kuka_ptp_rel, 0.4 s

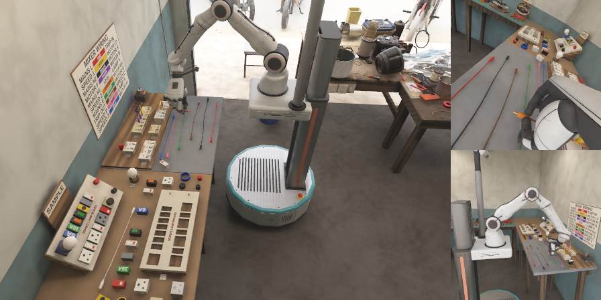R joints 11 45 99 -117 -67 77, 557 41 34, -17 2 -99, 13 99 0, 0, tips 25 60 154, 25 85 156, 9 64 89, -15 60 80, -31 59 73. Torso joints 584. Base. Camera 201 1439 1132, 6 -70 -71, -100 -8 0

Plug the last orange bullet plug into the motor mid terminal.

PTP_REL {A1 1.28, A2 -5.40, A3 -1.71, A4 -1.36, A5 -4.72, A6 -3.73}
GRIP(0.1)
SET_thumb({thumb_x 1.1, thumb_y 6.6, thumb_z -3.5})
SET_index({index_x 0.9, index_y -5.2, index_z -3.3})
